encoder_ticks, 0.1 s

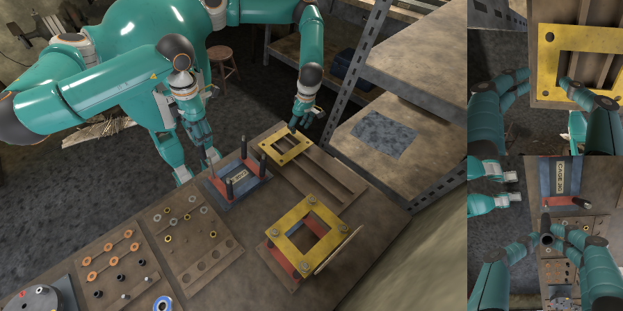R joints 100 53 -65 111 102 -97 82, 395 -91 246, 0 0 -100, 100 -1 0, 11, tips 0 -14 145, 12 15 146, -12 14 146. L joints 72 72 -70 104 -97 78 -42, 451 305 57, 1 4 -100, -1 -100 -4, 40, tips 0 29 145, 12 -28 147, -12 -28 147. Torso joints 476. Base. Camera 794 -251 705, -49 34 -80, 62 79 -5
3181,2650,1311,3313,3212,947,2977,11,0,-14,145,12,15,146,-12,14,146,2862,2871,1246,3235,947,2941,1569,40,0,29,145,12,-28,147,-12,-28,147,476,0,0,2048

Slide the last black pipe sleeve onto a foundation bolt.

3184,2625,1305,3304,3198,954,2991,0,0,-1,139,12,5,142,-12,3,142,2863,2870,1246,3236,947,2941,1570,40,0,29,145,12,-28,147,-12,-28,147,476,0,0,2048
